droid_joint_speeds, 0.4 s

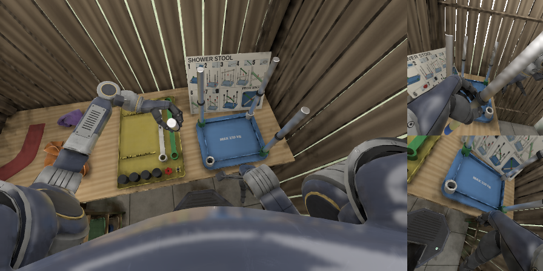R joints -14 -44 -11 133 -20 -81 36, 167 -169 927, -40 2 -92, 88 -26 -39, 96, tips 15 -12 123, 21 106 124, 4 106 125, -13 107 122, -28 104 102. L joints 51 44 -74 80 106 -84 -28, 390 68 1056, -61 -45 -65, -47 87 -16, 20, tips 14 -29 124, 21 -64 126, 4 -65 125, -13 -61 121, -28 -60 109. Torso joints 725. Base. Head -6 64. Camera 94 -6 1565, 44 -5 -90, -11 -99 0

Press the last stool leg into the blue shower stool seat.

[0.00, 0.00, 0.00, 0.00, 0.00, 0.00, 0.00, 0.00, 0.000, 0.000, 0.000, 0.000, 0.000, 0.000, 0.000, 0.000, 0.000, 0.000, 0.000, 0.000, 0.000, 0.000, 0.000, 0.12, -0.46, -0.23, 0.31, 0.07, 0.16, 0.43, 0.94, 0.000, 0.000, 0.000, 0.000, 0.000, 0.000, 0.000, 0.000, 0.000, 0.000, 0.000, 0.000, 0.000, 0.000, 0.000, 0.001, 0.000, 0.000, 0.000, 0.00, 0.00]
